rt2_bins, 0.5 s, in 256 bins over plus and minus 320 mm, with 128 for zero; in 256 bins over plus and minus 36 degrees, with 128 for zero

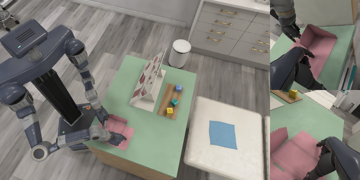R 552 21 24, -13 18 -97, 92 40 -5, 70, tips 15 -12 123, 15 104 124, 6 43 74, -10 40 66, -22 39 59. L 382 43 17, -4 1 -100, -95 32 4, 68, tips 15 12 123, 16 -97 125, 6 -44 74, -10 -40 66, -22 -39 60. Base. Camera 835 -185 1209, -30 42 -86, 79 61 2

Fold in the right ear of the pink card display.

0 110 117 128 114 120 145 65 128 128 128 128 128 128 128 128 128 128 128 128 128 128 128 128 128 128 128 128 128 80 128 128 128 128 129 128 128 128 128 128 128 128 128 128 128 128 128 128
